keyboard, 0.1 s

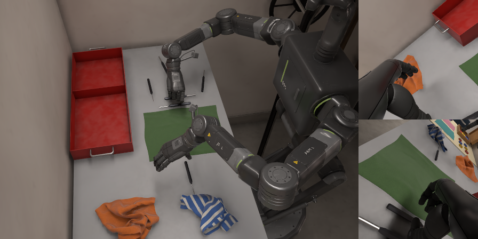R 4 1180 1052, 1 100 -1, 18 -1 -98, 16, tips 17 24 107, 17 67 108, 6 44 75, -10 40 66, -21 39 59. L -19 1070 656, 0 100 0, 98 0 19, 96, tips 15 12 123, 21 -106 124, 4 -106 125, -13 -107 122, -28 -104 102. Base. Camera 1234, 0 79 62, 100 0 0

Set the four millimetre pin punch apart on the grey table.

R> a1 f3 x8 thumb 0 2 0
